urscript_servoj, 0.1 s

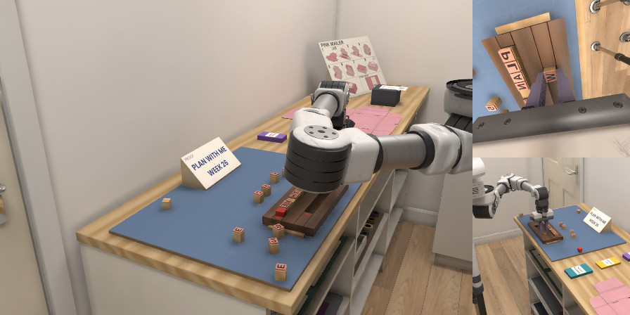R joints -57 94 82 140 81 92 8, 538 -75 51, 0 -1 -100, -100 3 0, 19. Torso joints 586. Base. Camera 286 883 498, 44 -82 -36, -89 -46 -2
servoj([-0.9917, 1.6400, 1.4299, 2.4498, 1.4195, 1.5985, 0.1390])
rq_move(212)
set_torso([0.586])
set_base([0.000, 0.000, 0.0000])

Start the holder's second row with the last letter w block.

servoj([-0.9921, 1.6372, 1.4381, 2.4513, 1.4283, 1.5954, 0.1382])
rq_move(255)
